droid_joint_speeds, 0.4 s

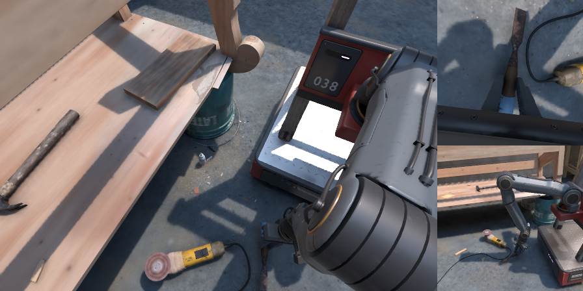R joints 11 69 133 12 -39 -44, 525 -100 56, 23 -18 -96, 36 -90 25, 28. Torso joints 132. Camera 687 -200 991, -43 -23 -87, -45 89 -1

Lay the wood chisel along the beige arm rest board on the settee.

[0.27, -0.60, 0.26, 0.09, 0.28, -0.23, 1.00, 0.000]
